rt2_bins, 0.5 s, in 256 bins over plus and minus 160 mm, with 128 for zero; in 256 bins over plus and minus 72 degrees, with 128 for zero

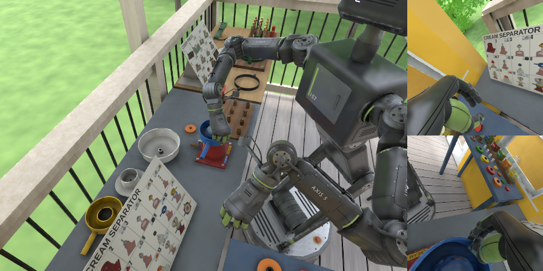R 397 -164 164, 5 -6 -100, -7 100 -7, 0, tips 15 42 123, 24 52 124, 6 51 125, -10 43 56, -22 42 51. L 526 248 324, 5 2 -100, -94 -33 -5, 17, tips 15 -31 124, 24 -63 125, 6 -63 125, -10 -40 66, -21 -39 60. Base. Camera 697 518 964, -21 -66 -72, -95 31 -1

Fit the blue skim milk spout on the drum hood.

0 128 127 120 128 128 128 255 127 128 129 128 128 129 128 127 128 128 128 128 128 128 128 128 128 128 128 128 128 209 128 128 128 128 128 128 128 128 128 128 128 128 128 128 128 128 128 128
